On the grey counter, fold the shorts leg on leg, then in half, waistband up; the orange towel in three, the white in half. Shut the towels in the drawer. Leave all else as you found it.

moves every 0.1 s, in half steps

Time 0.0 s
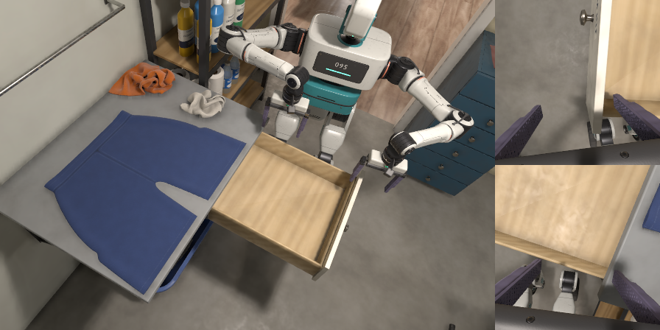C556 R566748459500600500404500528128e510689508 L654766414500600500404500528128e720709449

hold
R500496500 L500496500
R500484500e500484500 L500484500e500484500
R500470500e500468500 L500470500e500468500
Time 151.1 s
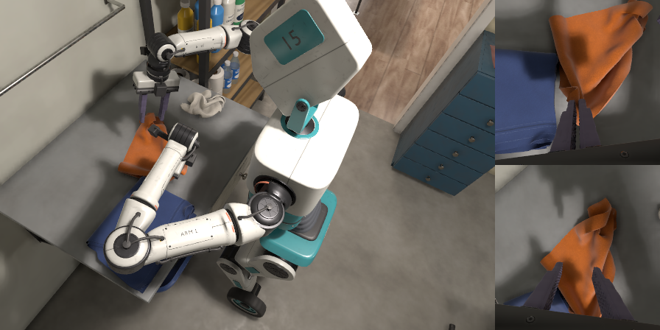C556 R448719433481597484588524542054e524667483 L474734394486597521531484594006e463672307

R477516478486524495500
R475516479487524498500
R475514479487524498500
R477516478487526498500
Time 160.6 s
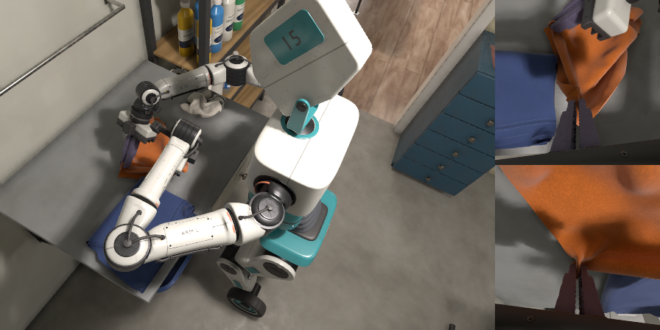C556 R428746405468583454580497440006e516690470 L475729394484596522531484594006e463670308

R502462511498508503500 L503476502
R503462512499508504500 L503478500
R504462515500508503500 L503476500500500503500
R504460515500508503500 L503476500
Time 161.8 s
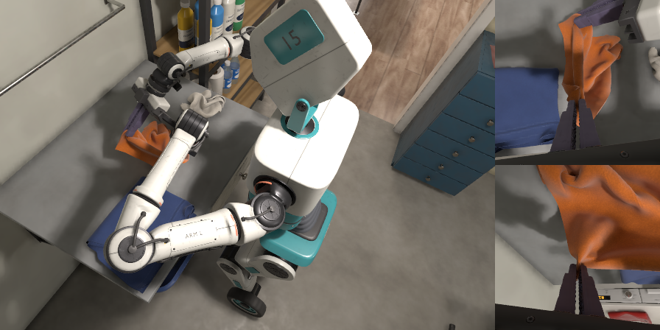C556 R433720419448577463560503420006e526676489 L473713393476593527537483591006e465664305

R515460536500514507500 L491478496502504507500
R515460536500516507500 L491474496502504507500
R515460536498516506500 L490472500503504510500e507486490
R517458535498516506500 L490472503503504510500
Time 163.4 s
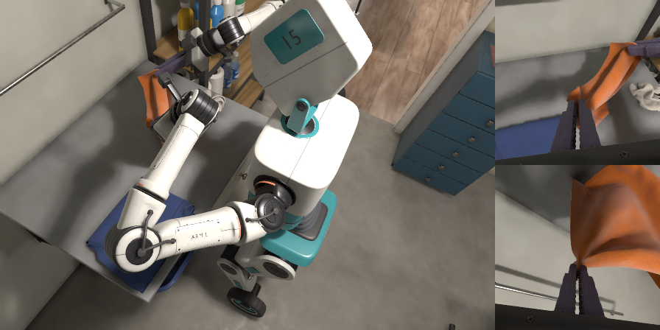C556 R456680449421561496510506401005e555657509 L462680399451576544556488582006e469655304

R545448513501516506500 L496446512506506512500
R547446510500516507500 L497446510506506512500
R546446509498516506500 L498446513506506515500
R544446508499516504500 L498444513506506515500
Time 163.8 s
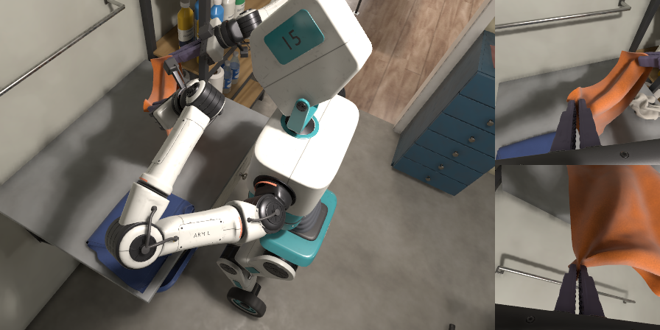C556 R467668451418557505497505400005e560651509 L461668402446568549561491579006e470651305

R540446507499516504500e521462488 L499446512505506514500
R535448503498516506500 L497448510506506512500
R528450503498514506500 L496450512506506512500
R522452501499512504500 L496452512504504511500
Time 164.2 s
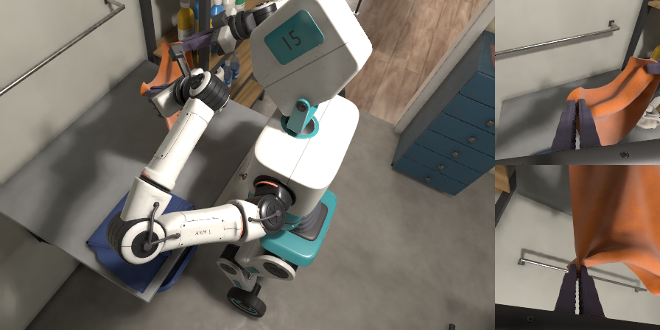C556 R474656452417553514486504401005e564643506 L461656405443561554565493576006e471648306

R519454501499512504500 L497454510504504511500
R519454501499510504500 L497454508504504511500
R517454500499510504500 L497454508504504511500e507484500
R516456502500512503500 L496456509504504511500
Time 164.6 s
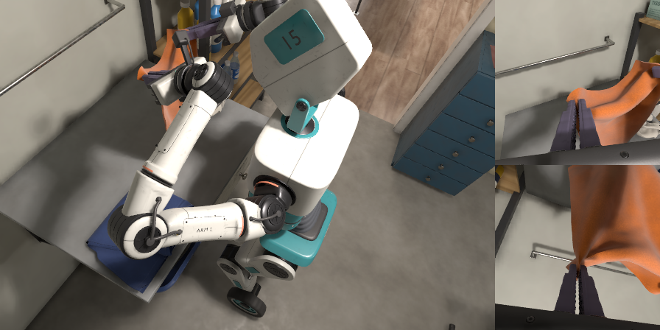C556 R478646452416551521477502403005e565637503 L460646407440555558567497574006e472645308

R514458501500510503500 L496458509506504509500
R512458501499510504500 L497458508504504508500
R509462502499510504500 L497460508503504510500
R506466502499508504500 L497466508504504508500
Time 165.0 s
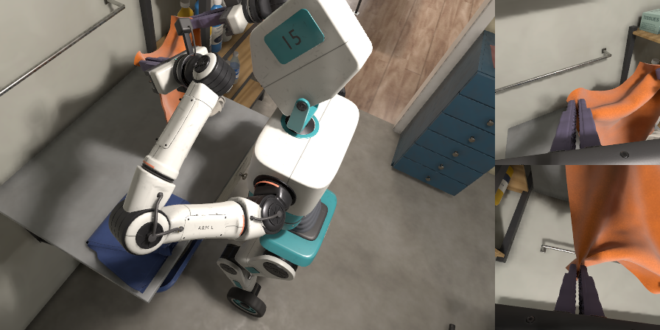C556 R481637453417549527470501405005e566632499 L459637408438549561570499572006e473643309

R504474501499506504500 L496476505504504505500
R502482501500506503500 L498482503502502504500
hold
R500498500 L500498500500500503500
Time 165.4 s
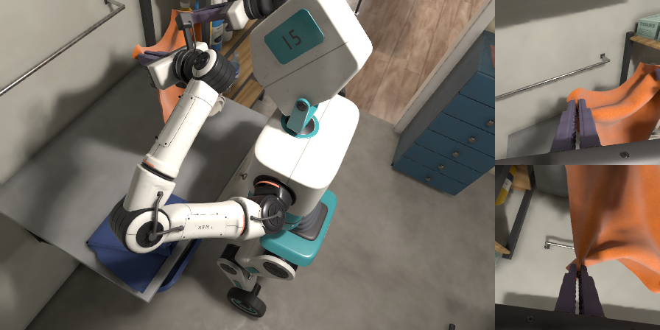C556 R481634453417547529467501406005e565630497 L459634409438547563571500571006e473642310

hold
L500500500500500500500
hold
hold
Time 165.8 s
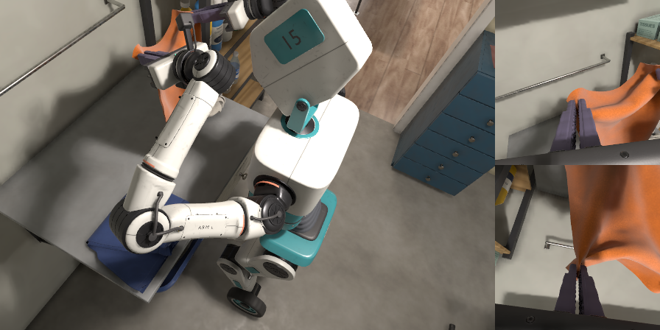C556 R481634453417547529467501406005e565630497 L459634409438547563571500571006e473642309

hold
hold
hold
hold
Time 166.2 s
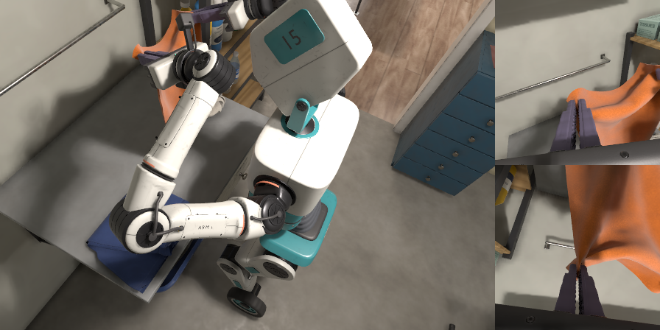C556 R481634453417547529467501406005e566630497 L459634409438547563571500571006e473642309

hold
hold
hold
hold
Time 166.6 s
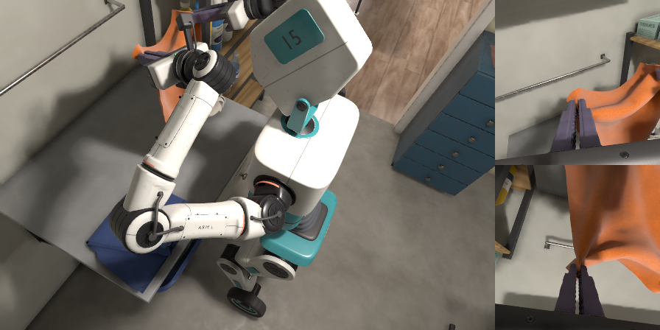C556 R481634453417547529467501406005e566630497 L459634409438547563571500571006e473642309

hold
hold
hold
hold
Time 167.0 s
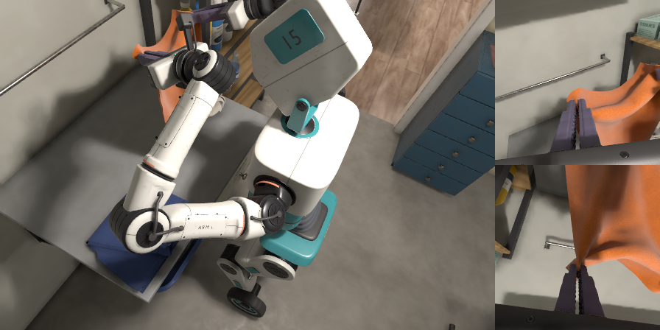C556 R481634453417547529467501406005e566630497 L459634409438547563571500571006e473642309

hold
hold
hold
hold
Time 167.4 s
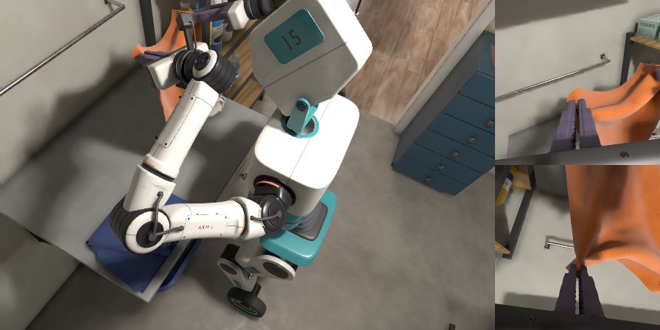C556 R481634453417547529467501406005e566630497 L459634409438547563571500571006e473642309

hold
hold
hold
hold
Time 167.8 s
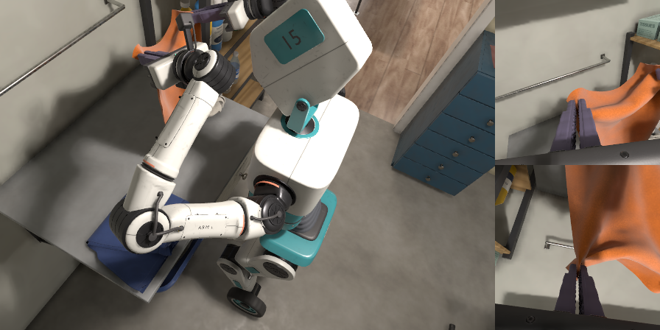C556 R481634453417547529467501406005e566630497 L459634409438547563571500571006e473642309

hold
hold
hold
hold
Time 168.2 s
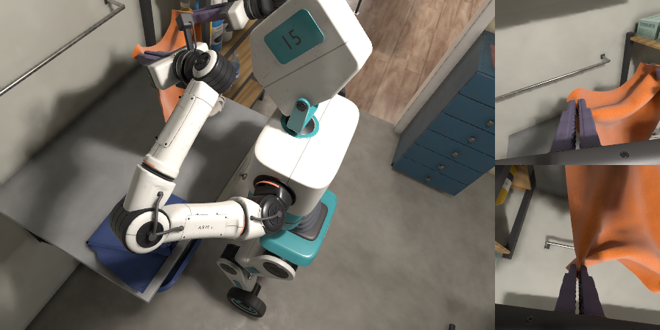C556 R481634453417547529467501406005e566630497 L459634409438547563571500571006e473642309

hold
hold
hold
hold
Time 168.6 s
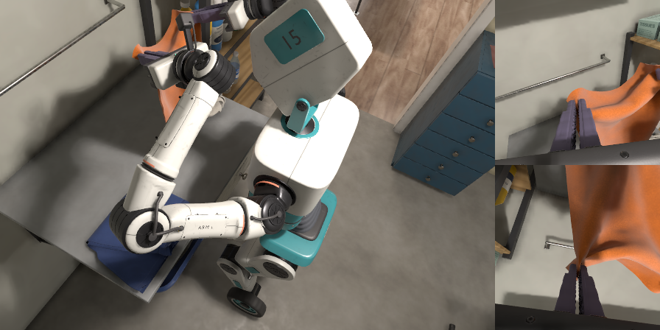C556 R481634453417547529467501406005e566630497 L459634409438547563571500571006e473642309

hold
hold
hold
hold
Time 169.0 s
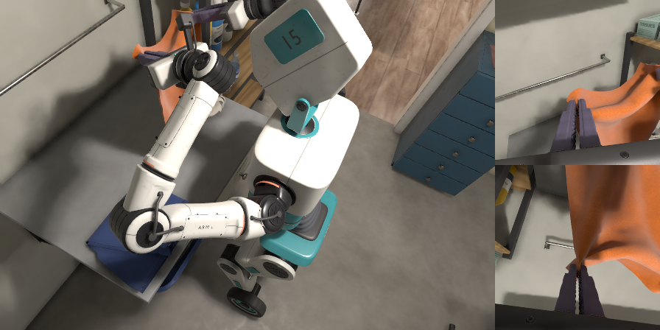C556 R481634453417547529467501406005e566630497 L459634409438547563571500571006e473642309

hold
hold
hold
hold
hold
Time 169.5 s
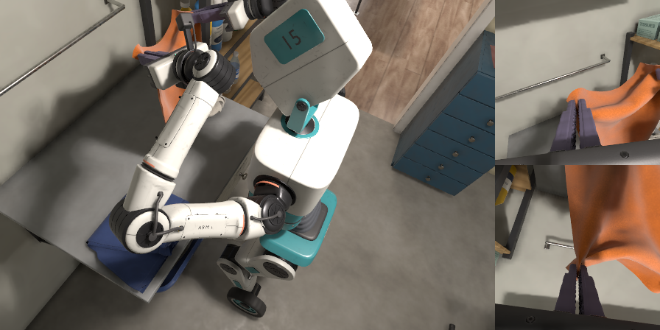C556 R481634453417547529467501406005e566630497 L459634409438547563571500571006e473642309

hold
hold
R504500498498498499500 L504500498498500499500
R508500496500496497500 L508500496497502498500
R514500495499496494500 L513500492497504498500
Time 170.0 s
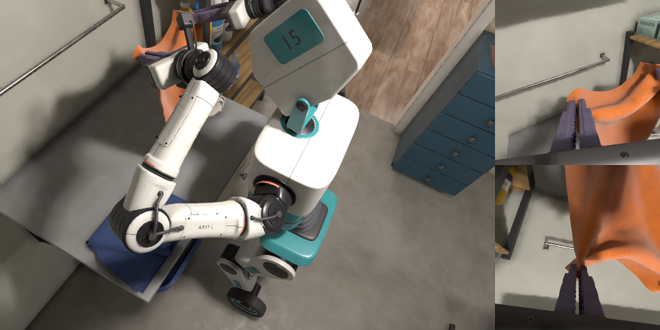C556 R482634452417548528469501405005e566630497 L460634409438548562571500570006e473642310

R518500493498496493500 L516500489495504496500
R520498490498494493500 L520500487494504495500
R523498489499492492500 L523500489492504494500
R526500489499492492500e514496501 L523500489493504492500
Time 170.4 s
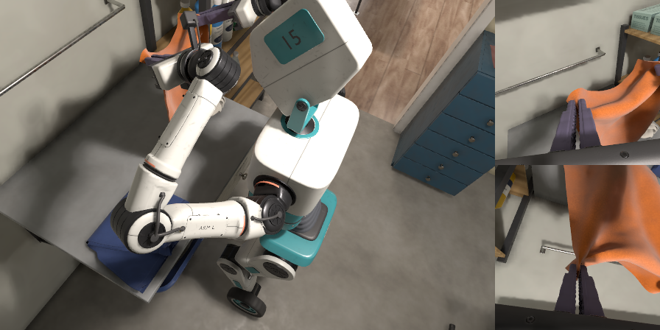C556 R486634450419553523473501404005e567630497 L464634406442553562573501568006e474640309

R523500489499492492500 L522500487495504494500
R523500489499492492500 L521500485494504495500
R524500488497492490500 L521500485492504494500
R523500489497492490500 L524500488492504494500
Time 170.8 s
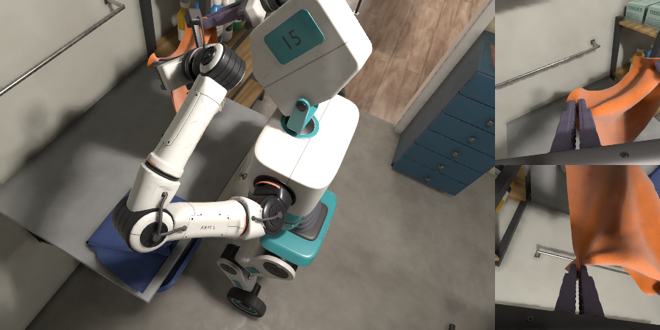C556 R492634448421559518479502402005e569630498 L469634403447559561576501565006e475639310

R523500489499492492500 L522500487492504494500
R523500489499492492500 L522500487494504495500
R523500489499492492500 L522500487494504495500
R526498489499494492500 L522500487492504494500e510490497
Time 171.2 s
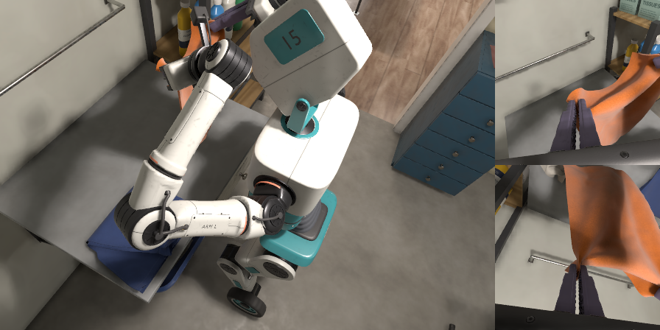C556 R497634446424564512486502401005e570629498 L474634400451564559578501563006e476637310

R526498489499494492500 L521500488493504492500
R523500489497492490500e510496500 L522500487495504494500
R523500489497492490500e517494500 L521500485494504495500
R524500491499492492500e518494499 L521500485492504494500
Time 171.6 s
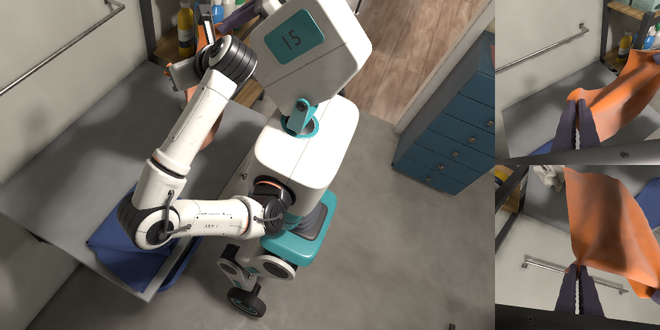C556 R502634443428569507491501400005e573628498 L479634397456569557579500561006e478635310

R524500491499492492500e516494499 L522498487492506494500e511490496
R522500491498492493500 L521498488494504495500e516488489
R520498490498494493500 L517500490495502496500e514490491
R516500492499496494500 L513500492495502496500
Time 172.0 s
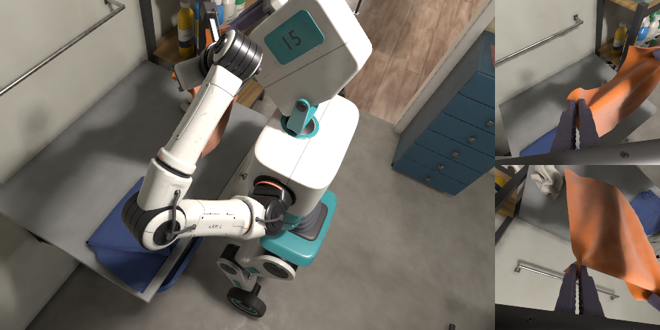C556 R507634441432573502497500400005e575628497 L483634395460573555581500558006e480633309

R509500494501496496500 L509500494
R504500498500498497500 L505500496498502499500
hold
hold
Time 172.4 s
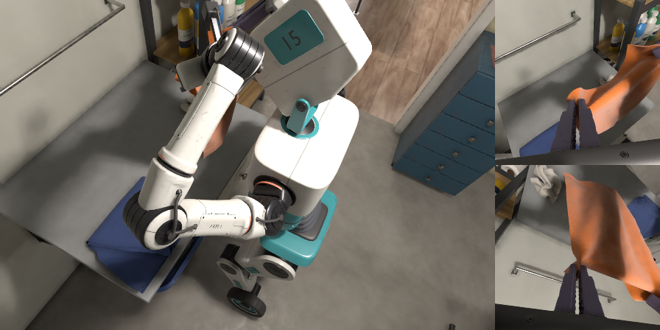C556 R509634441433574501498500400005e575627497 L485634394462575555582500557006e481633309

hold
hold
hold
hold
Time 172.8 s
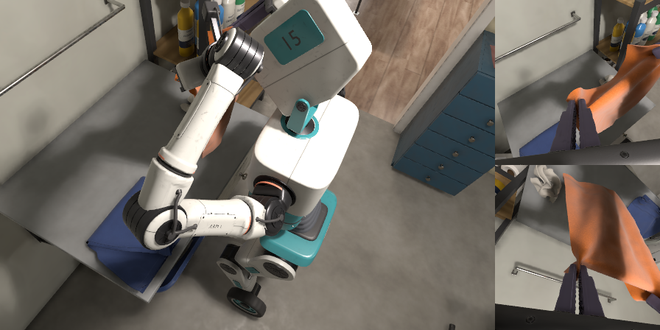C556 R509634441433574501498500400005e575628497 L485634394462575555582500557006e481633309

hold
hold
hold
hold
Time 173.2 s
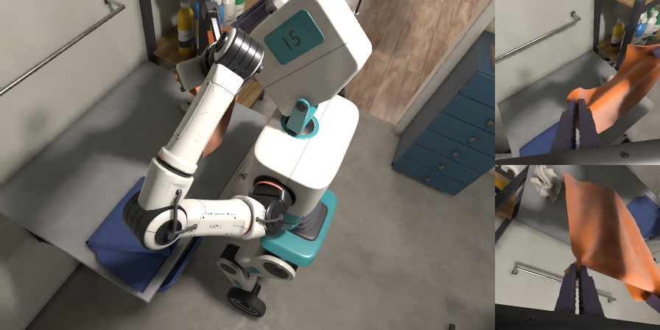C556 R509634441433574501498500400005e575628497 L485634394462575555582500557006e481633309

hold
hold
hold
hold
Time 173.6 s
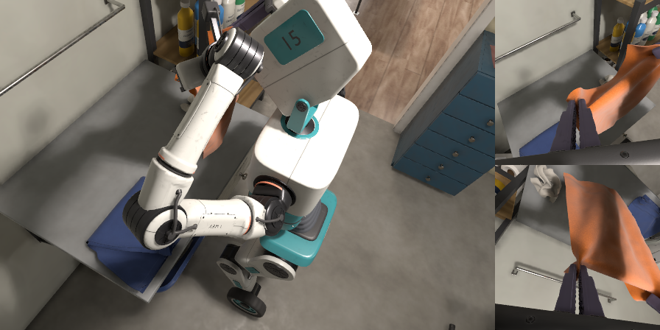C556 R509634441433574501498500400005e575628497 L485634394462575555582500557006e481633309

hold
hold
hold
R500508497 L500506497
R499518494501498498500 L498512493498500499500
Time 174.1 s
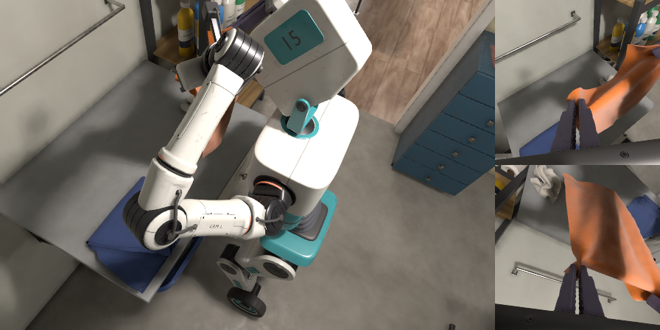C556 R509634440433574501498500400005e575628497 L485634394462575555582500557006e481633308

R499528492500496497500 L497518490
R499536492499494494500 L497524488497502498500
R499540492501492496500 L497530488497504498500
R498544489501492496500 L497532488497502498500
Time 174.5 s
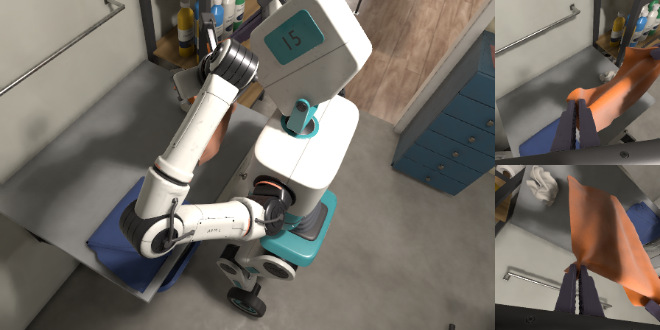C556 R508642438435576498503500400005e573630500 L484639391464576554583500556006e479636306

R500544490499494494500 L498532489495502496500
R500542493499494494500 L499532492495502496500
R500540497501494496500 L498532496497502498500
R498538499 L497532498497502498500
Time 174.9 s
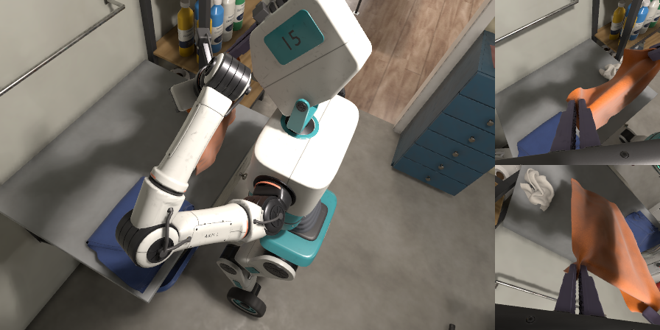C556 R508651437438578496507500400005e572634502 L484647390466578552584500555006e477641303

R497536500500500497500 L496532499498500499500e498512486
R495534504 L496532502
R491534506500504500500 L492532504
R490534507 L489532504
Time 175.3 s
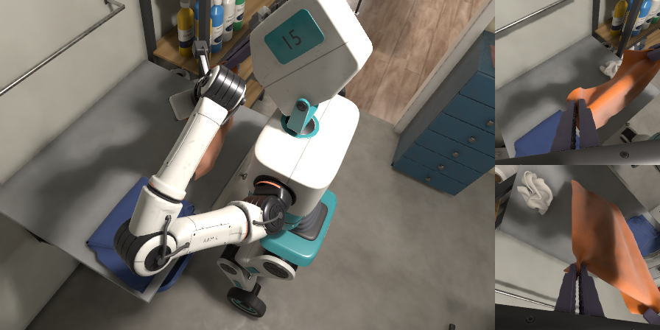C556 R507659437438579496506500400005e571637505 L482654390466579552584499555006e476644300

R488532506500504500500 L488532506500498500500
R487530508 L485532506
R486532509500504500500e502508504 L484532508
R482534511500506500500 L481532509500498500500
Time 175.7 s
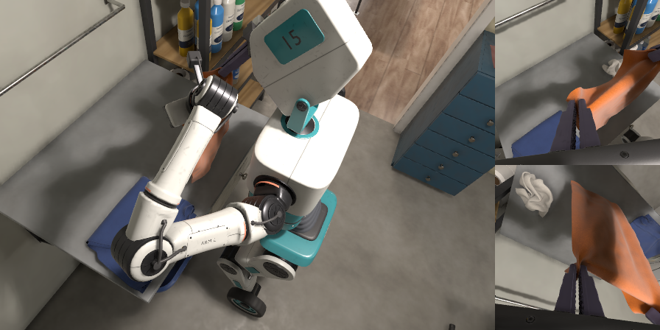C556 R503667439438579498503500400005e571639506 L479661392466579552583499556006e475648299

R479534512500508500500 L477534511
R475534514500510500500 L474534515500498500500
R468536516502510501500 L470536517500498500500
R467534518500510503500 L468534516502498501500e496516495
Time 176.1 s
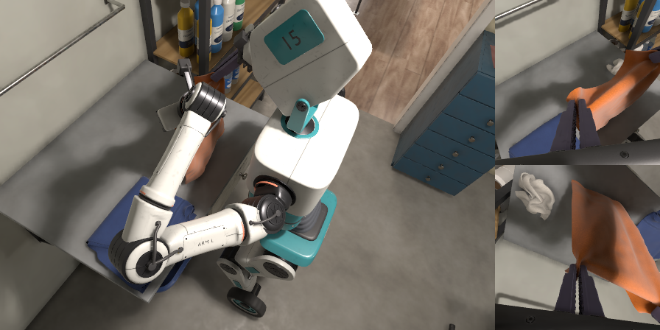C556 R498674442438578503496500400005e568641507 L473669395465579551582499557006e473652299

R467534518500510503500 L467534515502498501500
R467536518500508500500 L465534517502498501500
R468536516500508500500 L467536518502498501500
R468536516500510503500 L467538518
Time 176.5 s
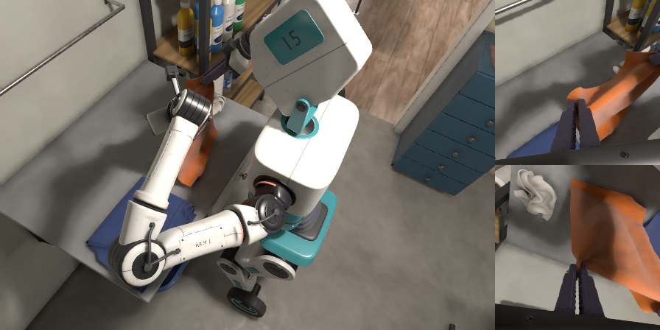C556 R490683446438578507489500401005e565645507 L466677399464578551581499558006e471656298

R471536516500508503500 L468538516
R471536516502508501500 L468536516
R470536517500508500500 L467538518502500501500
R468536516499508502500 L465538517
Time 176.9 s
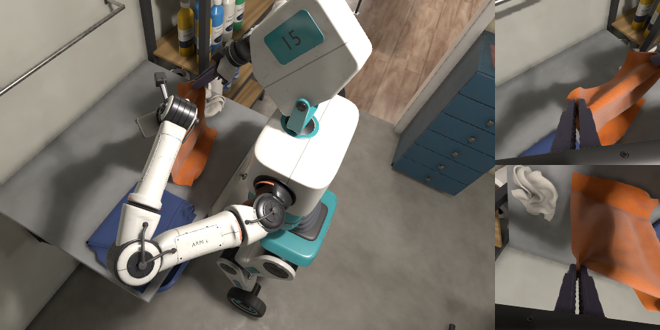C556 R483691449438577511483500401005e560648508 L458685402464577552581499558006e469661299

R470536517500508503500 L467538518
R471536516500508503500e485508496 L467538518502498501500
R471536516502508501500 L467538518
R470536517500506500500 L467536518
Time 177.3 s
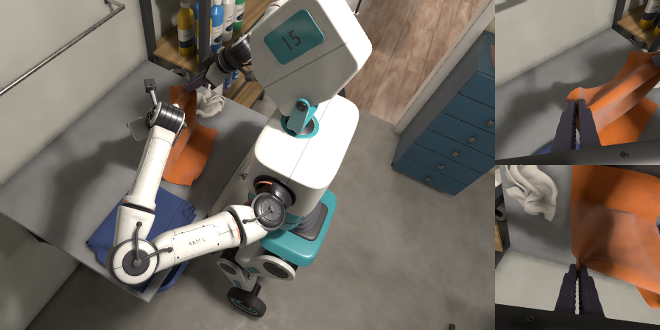C556 R476699453438577515477500403005e557651507 L451694406463577552581499559006e467666300

R468536516500506500500 L467538518e495512504
R468536516500506500500 L467540518
R468534516500506500500 L465536517
R470536517500506500500 L465538517
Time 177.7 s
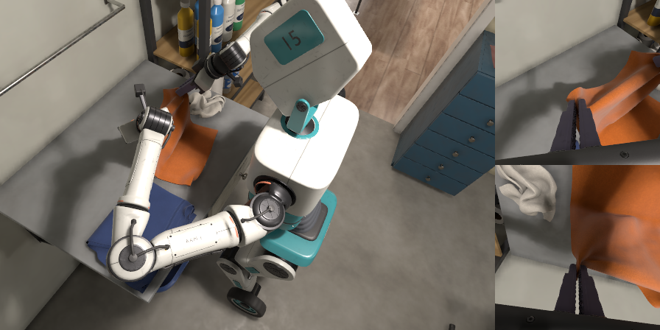C556 R469707456439577518472500404005e552655507 L443703410463577552581499559006e466669302

R471534516499506502500 L467536518
R471534516500506500500 L468536516
R471532516500506500500 L468536516
R471532516500506500500 L468536516
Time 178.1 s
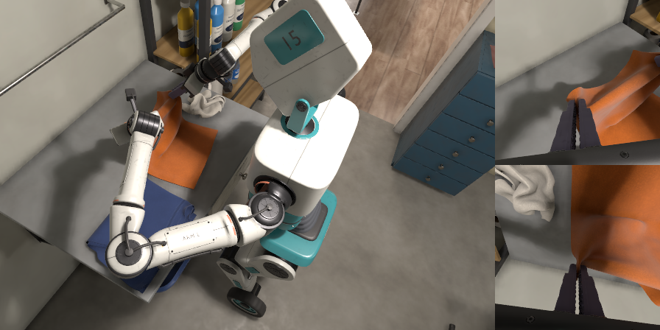C556 R462715460440577520468500405005e548659506 L436711414463577552581499559006e464672305

R471532516500506500500 L470536517
R471530516500506500500 L468534516497500500500
R472532514500506500500 L468534516
R472530514500506500500e483512493 L471534516
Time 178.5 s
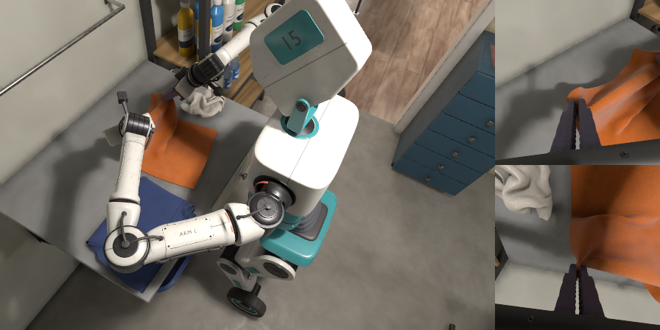C556 R456722463441578523463500407005e544663504 L428719418463578551581500559006e462676309

R472530514500506500500e484506491 L471534516500500500500
R474530515500506500500e483510490 L469534515
R475530514498504499500e485520494 L469534515500500500500
R474530515498504499500e486522495 L471534516
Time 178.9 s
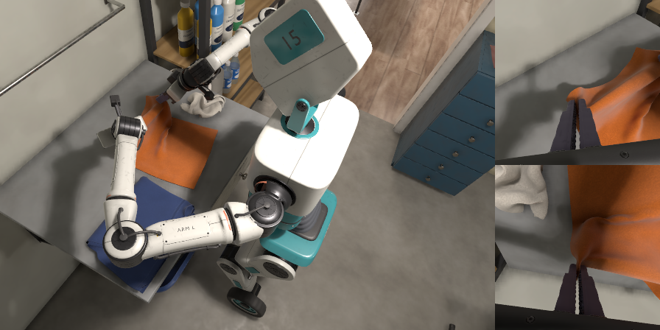C556 R450729466443578525460500409005e540666502 L422727421463578551581500559006e460679313

R472528514500504500500e483516490 L471532516500500500500
R473530513500504500500 L472534514498500499500
R475528514500506500500 L472532514
R478530513500506500500 L474532515
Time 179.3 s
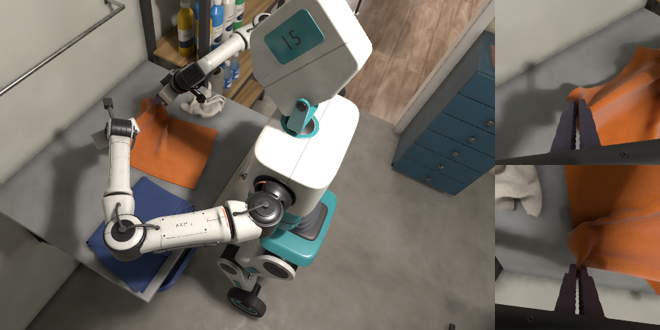C556 R443736469444579527456500410005e537670500 L415734424464579550581500559006e459682318

R478528513500504500500 L473532513
R476528512500504500500 L475530514500500500500
R476528512500504500500 L475530514498500499500
R479528512498504499500 L476530512
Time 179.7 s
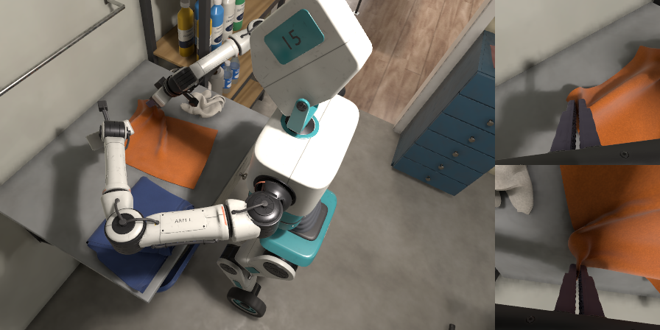C556 R438742472446579529453500412005e533674498 L409741427465579550581499559006e458685323

R479526512 L477530511
R480526510500502500500 L479530512
R483526510500504500500 L480526510
R484522508 L484524508498500499500
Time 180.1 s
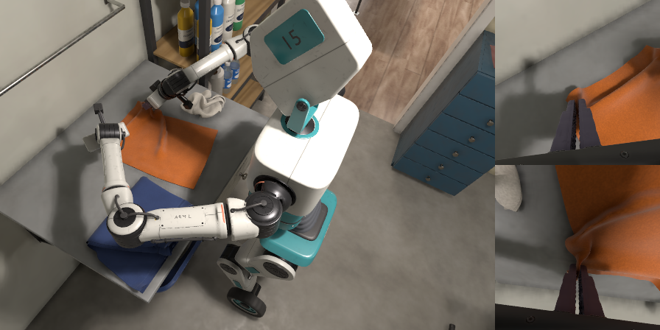C556 R434748475447580530451500413005e531678495 L405748430465579550581499559006e457688327

R488516506500502500500 L488518506
R492510504 L491512506
R496506502
hold
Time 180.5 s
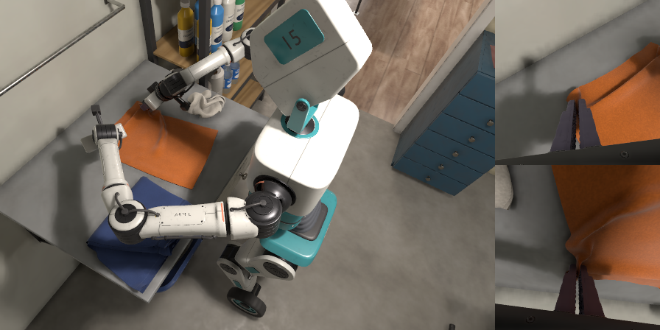C556 R432751475448580530450500413005e529680494 L403751431465580549581499558006e457689330

hold
hold
R502500501498500499497 L500500500500498500497
R503500500498500499503
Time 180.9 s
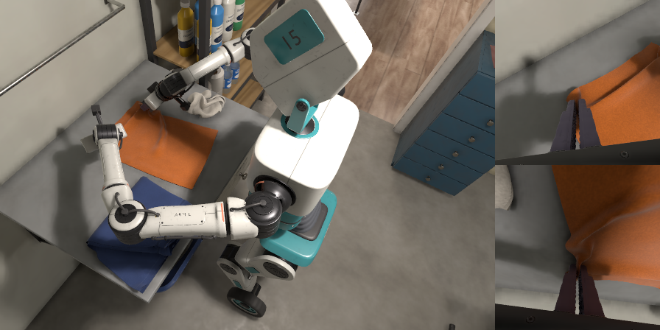C556 R432751476448580529450500413005e530680494 L403751431465580549581499559006e457689330

R504500501 L500502500498498499500
R507502500500500497509 L498502499498496499510
R507502500 L498502496497496500509
R507502500500498497507 L498502496497496500515
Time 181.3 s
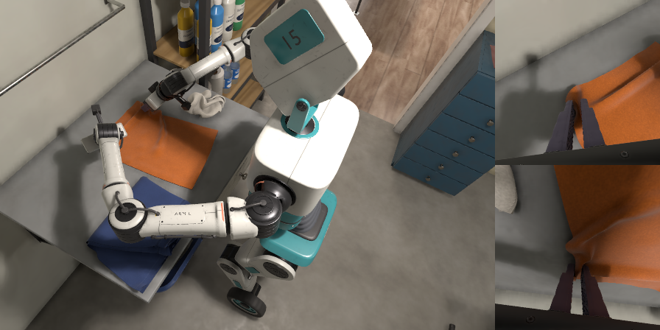C556 R433751476449581529451500413020e530680494 L402751430464581547579500561016e457689331

R508502503 L498502496498496499500
R506502505498498499506 L496502495498496499510
R506500505498498499500 L495502494498496499500
R505500506498498496506 L495500494497494498511
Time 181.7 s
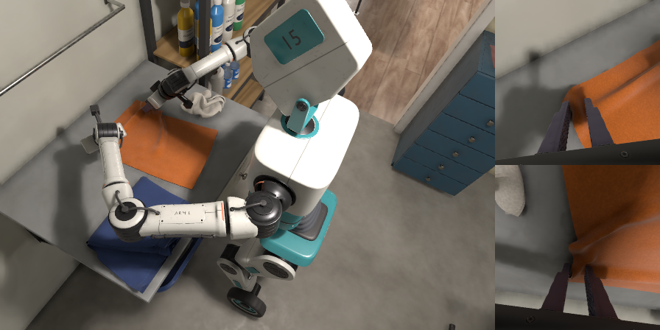C556 R435751477450582528452500412032e531680496 L401752429463582544577500564033e457689331

R504500508498498496500 L496500492497494498500
R506500509498498496507 L494502491498494499506
R507500510 L493502490498494499500
R507500510498498499500 L493502490497494498500
